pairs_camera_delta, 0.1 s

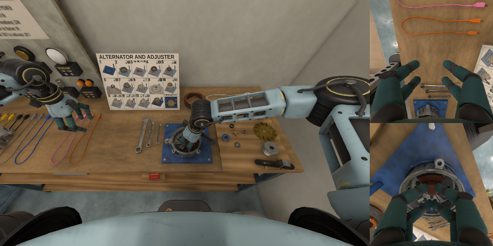R 22 79 581, -13 48 86, -59 66 -46, 8, tips 19 -12 130, 19 13 130, -19 5 128, -19 -5 128. L -415 -1 516, 0 58 82, -1 -82 58, 44, tips 19 30 131, 19 -30 131, -19 -30 131, -19 30 131. Base. Head 0 54. Camera 578, 0 -58 -81

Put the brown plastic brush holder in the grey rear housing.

R: position x=+0 y=+9 z=+13 rotation rx=+0.1 ry=+0.0 rz=+0.0 grip=-8 thumb thumb_x=+0 thumb_y=+15 thumb_z=-7 index index_x=+0 index_y=-24 index_z=-13 middle middle_x=+0 middle_y=-16 middle_z=-9 ring ring_x=+0 ring_y=+16 ring_z=-9 | L: position x=+0 y=+0 z=+0 index index_x=+0 index_y=+0 index_z=+0 middle middle_x=+0 middle_y=+0 middle_z=+0 ring ring_x=+0 ring_y=+0 ring_z=+0 | base forward=+0 left=+0 turn_left=+0.0 | head pan=-0.1 tilt=+0.0
